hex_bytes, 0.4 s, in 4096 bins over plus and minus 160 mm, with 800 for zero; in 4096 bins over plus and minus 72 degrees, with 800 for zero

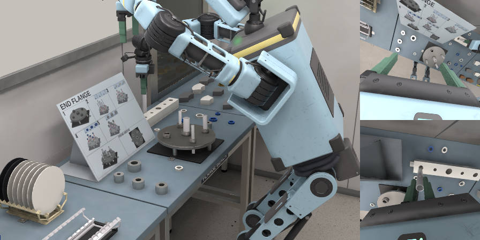R -154 741 2171, 0 100 -1, 11 1 99, 17. L -174 427 1833, 0 100 0, 26 0 97, 110. Base. Camera 908, 0 37 93, 100 1 0

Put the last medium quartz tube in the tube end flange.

669533618800800800E0E800800800800800800000800800800
